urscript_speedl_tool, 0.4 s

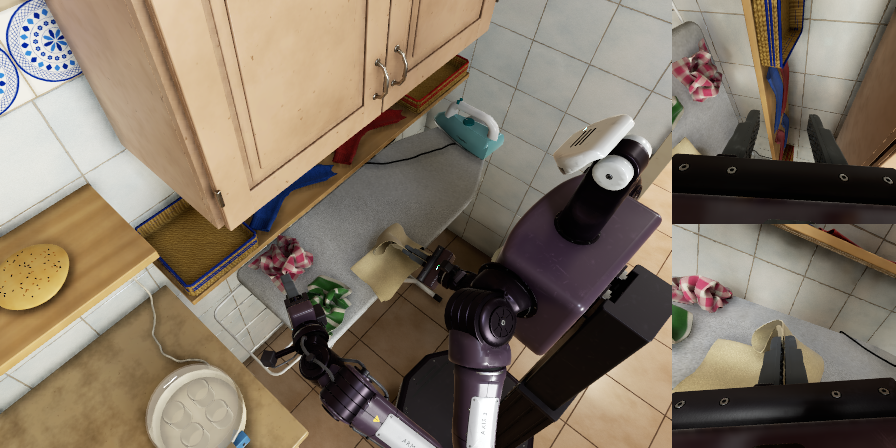R 187 1134 719, -73 14 67, 57 -42 71, 3. L -114 897 473, -37 26 89, -10 -97 24, 51. Base. Camera 2140, -1 81 58, 100 2 0

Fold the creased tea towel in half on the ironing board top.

speedl(in_tool([-0.013, -0.056, 0.005, 0.02, -0.03, -0.37]), a=5) # right
rq_move(255) # right
speedl(in_tool([0.000, 0.000, 0.000, 0.00, 0.00, 0.00]), a=5) # left
rq_move(138) # left
set_base([0.000, 0.000, 0.000])
